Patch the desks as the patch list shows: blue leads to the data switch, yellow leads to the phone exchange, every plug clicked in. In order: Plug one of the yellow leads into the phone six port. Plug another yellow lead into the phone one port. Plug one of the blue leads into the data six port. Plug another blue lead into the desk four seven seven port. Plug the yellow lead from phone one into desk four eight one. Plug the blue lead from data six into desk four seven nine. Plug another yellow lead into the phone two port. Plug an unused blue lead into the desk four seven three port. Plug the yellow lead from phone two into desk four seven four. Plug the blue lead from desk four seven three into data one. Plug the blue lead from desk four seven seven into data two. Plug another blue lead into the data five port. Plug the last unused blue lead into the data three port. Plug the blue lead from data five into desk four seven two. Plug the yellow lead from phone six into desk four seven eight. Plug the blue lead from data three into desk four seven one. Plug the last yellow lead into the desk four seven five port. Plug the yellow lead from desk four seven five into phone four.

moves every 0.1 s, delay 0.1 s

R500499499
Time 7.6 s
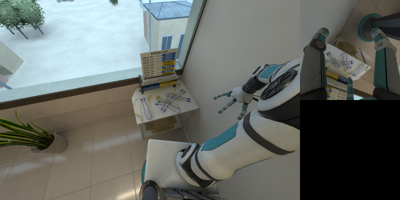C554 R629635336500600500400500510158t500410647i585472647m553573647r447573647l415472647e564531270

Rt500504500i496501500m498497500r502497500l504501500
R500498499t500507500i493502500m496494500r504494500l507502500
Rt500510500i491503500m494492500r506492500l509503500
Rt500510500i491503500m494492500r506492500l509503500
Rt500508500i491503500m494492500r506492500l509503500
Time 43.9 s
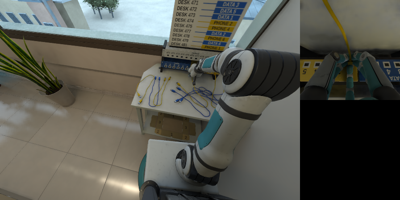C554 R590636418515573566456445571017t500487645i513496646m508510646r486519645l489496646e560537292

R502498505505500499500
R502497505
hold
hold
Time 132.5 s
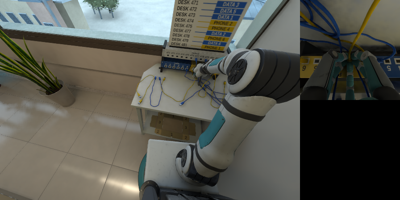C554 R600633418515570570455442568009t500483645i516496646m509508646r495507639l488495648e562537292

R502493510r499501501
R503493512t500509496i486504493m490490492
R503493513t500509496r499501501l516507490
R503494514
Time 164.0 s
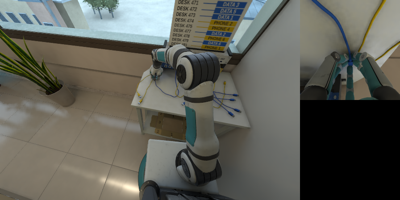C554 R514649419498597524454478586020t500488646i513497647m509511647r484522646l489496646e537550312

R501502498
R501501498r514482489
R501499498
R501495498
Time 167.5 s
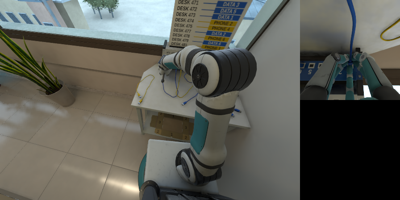C554 R534636424515575565456446572018t500489646i512498646m508511647r484520646l489496646e542539297

R503499509502500500500
R503499508
R503499507
R503498507
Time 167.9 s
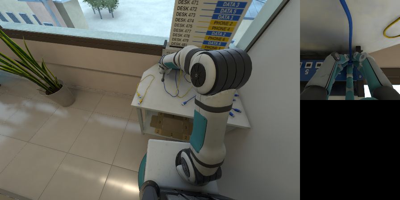C554 R534636428515573567455445571018t500489646i512498646m508511647r484520646l489496646e542540299

R503499506502500499500
R502500507504500499500t500512493i482505489m488484488r511486492l517507489
R502499507505500499500t500514492i479506487m486482486r512485490l519508487
R502498507505500499500t500516490i477507485m485481484r513484489l521509485
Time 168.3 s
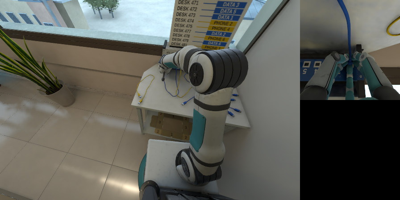C554 R535636431516571568455444569017t500488646i512497646m508510647r485519645l489495646e542541301

hold
R502497506m485482485
Rt500516491
hold
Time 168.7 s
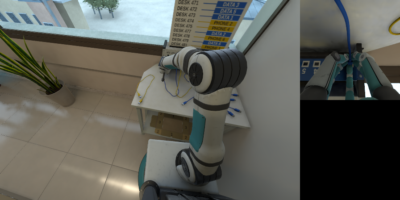C554 R535636432516569571454441567016t500488646i512496646m508509646r485519646l490494646e542541301

R502496504t500515491i479507486m486483486r512485490l519509487
R501494503502500500500t500514492i481506488m487485488r511487491l517508488
R501491502503500500500t500512493i482506489m488486489r510488492l516508489
R501488502t500512494i484505490m489487490r509489493l515507491
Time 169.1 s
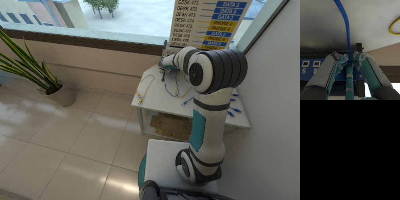C554 R535636431516568571454441567017t500488646i512496646m508509646r485519646l489494646e542541301

R501487502t500511494i484505491m489488490r508490493l514507491
R502491505i486505491m490488490r503497498l514506491
R503494508t500509495i486504492m490488491r501499500
R503495510i487504492l514506491
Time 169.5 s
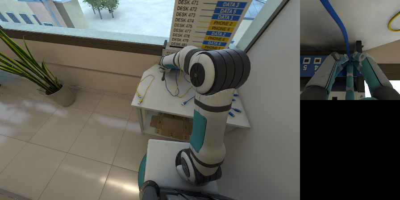C554 R535633431516568572454441567010t500488646i511496646m508510647r492511641l489495647e542540300

R503495512m491488491
R503495512i487505493l513506492
R504495513m490489492
hold
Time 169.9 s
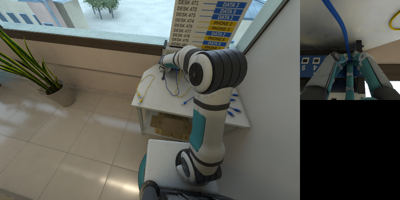C554 R536634433516568571455441567010t500487646i512495646m509509647r492511641l489494647e542541302

Rr500501500
hold
hold
R502497506t500508496i489505494m492492493r499501501l510506493
R500499501t500502498i496503497m496498496r498503503l503504496
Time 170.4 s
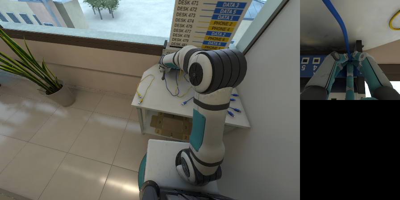C554 R536633433516569571455441567010t500487646i512495646m509509647r492511641l489494647e543541302

R500500499t500494500i505499500m502505499r496505505l494501499
R500498498t500491501i509498501m504507500r496505505l492499500
R499493493t500491501i509497501m504507500r497504503l491499501
R497487485501499500500i507498501m503505501r499502501l494499501
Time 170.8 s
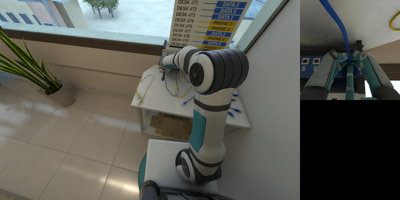C554 R535634432516567572455440566022t500480646i517494646m511514646r488516646l483494646e542540299

R495477474502498500500t500499500i502499500l498499500
R494470465502497500500t500499500i502499500m501502500r499502500l498499500
R494463458503497501500t500495500i505499500m503504500r497504500l495498500
R496462455503497501500r497504500
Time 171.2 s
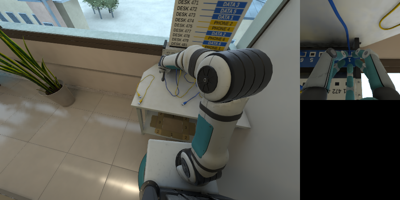C554 R532623420514565575452438563029t500477646i522493646m513518646r487518646l478493646e545533283

R504472452501497497500t500497500
R513486451497495492500
R518498459492491484500
R519505470488488478500
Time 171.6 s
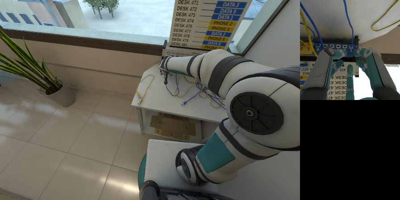C554 R534614403513564576446440560037t500473646i526492646m516521647r485522647l474492646e548529266

R517509476485486476500
R516509478483484476500
R516508479481482477500
R516508480480481479500
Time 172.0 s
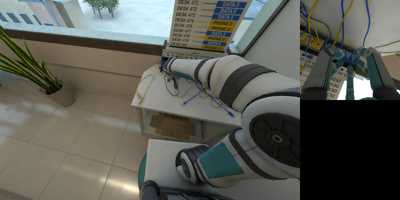C554 R542617390522574564417480552037t500473646i526492646m516521647r485522647l474492646e550529260

R516507480479479480500
R516506481478478482500
R515506482477477485500
R515507482476476488500
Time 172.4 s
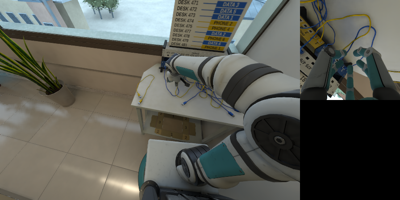C554 R548620382527583549405514528037t500473646i526492646m516521647r484522647l474492646e550529260

R515507482476474491500
R515507481477473494500
R516507481477472497500
R517507480477471500500
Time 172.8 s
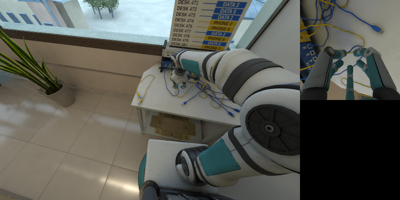C554 R554625372524594525407530478037t500473646i526492646m516521647r484522647l474492646e550529263

R517508480477471504500
R518508479479471507500
R519509478481471511500
R519510478482472515500
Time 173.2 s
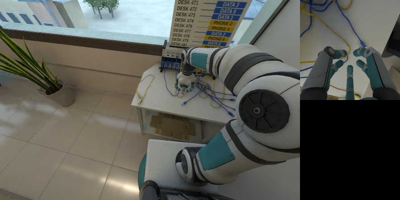C554 R561628363511599501425509434037t500473646i526492646m516521647r484522647l474492646e551529268

R518514479485475517500
R515516483488479516500
R510513490492486511500
R505509495495492507500
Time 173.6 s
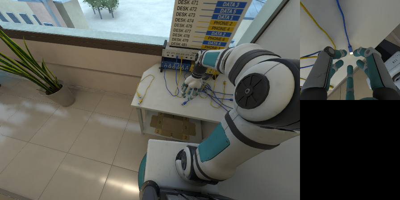C554 R567635355490598481453479414037t500473646i526492646m516521647r484522647l474492646e555531277

R501504498
R501501499499499501500
R500500499500499500500
hold
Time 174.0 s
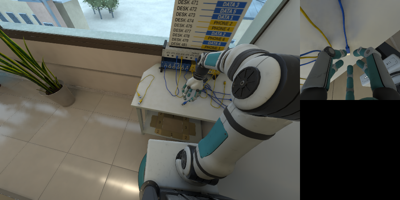C554 R568636354487596477459474413037t500473646i526492646m516521647r484522647l474492646e556532279

hold
R501499499
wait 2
R500500499503498502500
R499501499505497503500
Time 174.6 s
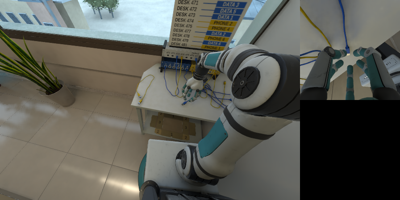C554 R568637354487597477459474412037t500473646i526492646m516521647r484522647l474492646e555532278

R498501499
hold
R500499499501500500500
hold
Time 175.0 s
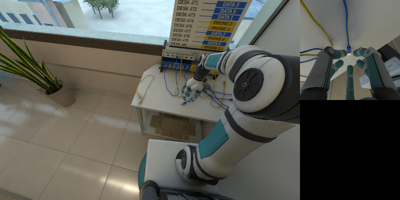C554 R567637354485597481462477411037t500473646i526492646m516521647r484522647l474492646e555531277

hold
hold
R500499500
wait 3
R500509498499501499500
